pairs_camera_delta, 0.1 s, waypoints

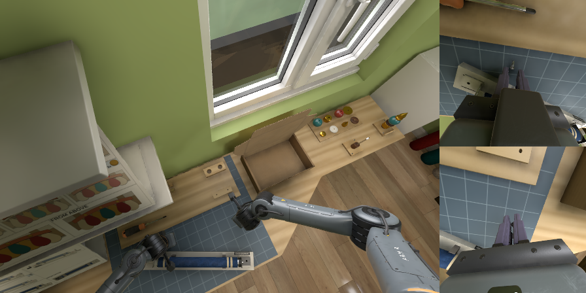R 98 302 871, -1 27 96, 70 -68 20, 10. L -227 423 861, 0 36 93, 93 -34 13, 20. Base. Head 0 69. Camera 987, 0 -36 -93

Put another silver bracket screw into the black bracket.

R: position x=+21 y=+64 z=-36 rotation rx=+4.1 ry=-19.6 rz=-18.6 grip=-9 | L: position x=-2 y=+3 z=+5 rotation rx=-0.2 ry=+0.4 rz=+0.9 | base forward=+0 left=+0 turn_left=+0.0 | head pan=-0.1 tilt=+0.0
